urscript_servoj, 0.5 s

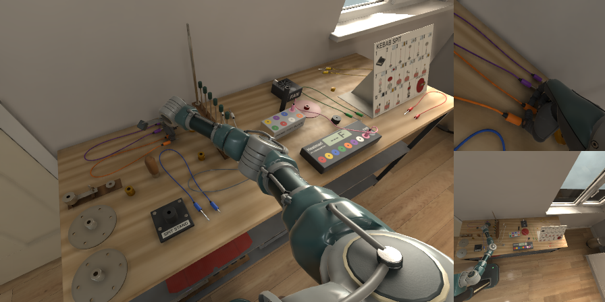R joints 58 20 -53 53 36 -55 27, 747 -145 -3, -1 0 -100, 100 1 -1, 0, tips 18 35 105, 19 56 108, 6 45 63, -10 42 57, -22 41 51. Torso joints 636. Base. Camera 121 -42 594, 56 -33 -76, -51 -86 0
servoj([1.0059, 0.3555, -0.9272, 0.9219, 0.6253, -0.9652, 0.4719])
rq_move(254)
set_thumb([0.018, 0.035, 0.105])
set_index([0.019, 0.056, 0.108])
set_middle([0.006, 0.045, 0.063])
set_ring([-0.010, 0.042, 0.057])
set_little([-0.022, 0.041, 0.051])
set_torso([0.636])
set_base([0.000, 0.000, 0.0000])

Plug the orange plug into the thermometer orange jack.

servoj([1.0259, 0.4124, -0.9149, 1.0821, 0.5960, -1.0639, 0.5120])
rq_move(255)
set_thumb([0.019, 0.048, 0.098])
set_index([0.022, 0.041, 0.099])
set_ring([-0.010, 0.042, 0.056])
set_little([-0.021, 0.041, 0.052])
